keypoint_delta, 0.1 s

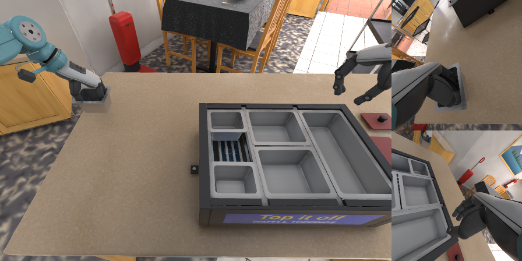R 350 271 335, 0 100 0, -58 0 82, 27, tips 15 26 125, 21 68 125, 4 67 125. L -328 396 439, -21 97 -9, -89 -23 -40, 17, tips 15 -32 124, 21 -64 126, 4 -64 125. Base. Head 0 50. Camera 457, 0 77 64, 100 0 0

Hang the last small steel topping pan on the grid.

R500500500498500504503500496t500500500i500500500m500500500 L529471485490497495511502504t501508501i500500500m499495501 B500500500 E501500
